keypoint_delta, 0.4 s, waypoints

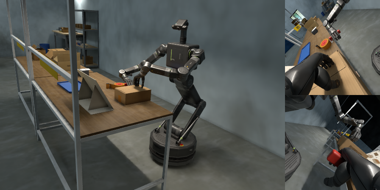R -84 730 2311, 25 89 -38, 50 -45 -74, 40, tips 15 4 125, 22 59 123, 4 61 121, -13 60 118, -32 90 109. L 7 592 1981, -1 100 0, 56 0 -83, 53, tips 15 -13 125, 21 -81 125, 4 -81 126, -13 -81 122, -27 -83 109. Base. Camera 1491, 2 32 95, 100 -5 0

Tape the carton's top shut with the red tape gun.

R499501500512490484491509515t500500500i497476486m500478485r503478486l500500500 L501508498500499505505500498t502498499i500501500m499501500r500500500l500500500 B500500500
